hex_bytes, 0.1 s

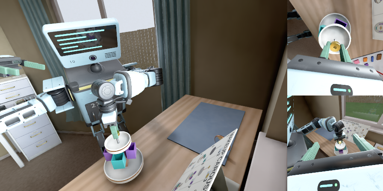R -429 43 468, 94 34 1, 3 -6 -100, 110. L -176 361 449, 0 100 0, 15 0 -99, 31. Base. Camera 589, -6 40 91, 99 14 0

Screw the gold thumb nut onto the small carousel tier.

8008008008008008000007F77F9839800800800FE0800800800
